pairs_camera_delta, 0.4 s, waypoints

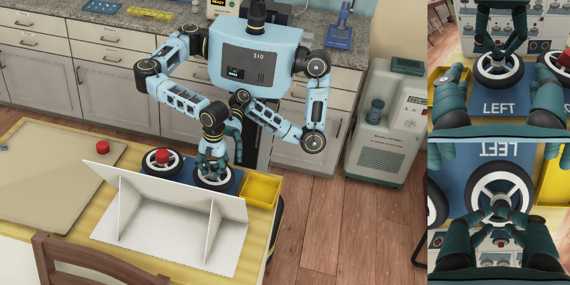R -6 87 1456, -3 76 64, 95 22 -22, 6, tips 18 -17 131, 19 6 125, -19 18 131, -19 -18 131. L 25 32 1523, -31 84 -45, -95 -23 22, 112, tips 19 66 131, 19 -66 131, -19 -66 131, -19 66 131. Base. Camera 1112, 4 -76 -64

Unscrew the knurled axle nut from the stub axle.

R: position x=+15 y=+3 z=+5 rotation rx=+1.9 ry=-38.6 rz=-31.8 grip=-6 thumb thumb_x=+0 thumb_y=+16 thumb_z=-7 index index_x=+0 index_y=-10 index_z=-4 middle middle_x=+0 middle_y=-23 middle_z=-10 ring ring_x=+0 ring_y=+23 ring_z=-10 | L: position x=+0 y=+1 z=+0 middle middle_x=+0 middle_y=+0 middle_z=+0 ring ring_x=+0 ring_y=+0 ring_z=+0 | base forward=+0 left=+0 turn_left=+0.0
